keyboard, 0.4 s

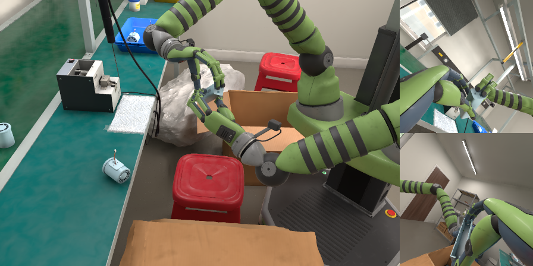R 47 485 830, 47 65 -59, 35 -76 -55, 91, tips 15 -12 143, 22 94 144, 6 94 143. L 53 489 809, -18 -6 98, 92 34 19, 35, tips 15 -17 147, 23 -66 143, 6 -69 143. Camera 749, 3 60 80, 100 -4 0

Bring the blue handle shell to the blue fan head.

R> x15 L> a1 w1 z7 thumb 0 16 -3 index 1 -6 2 middle 0 -2 2
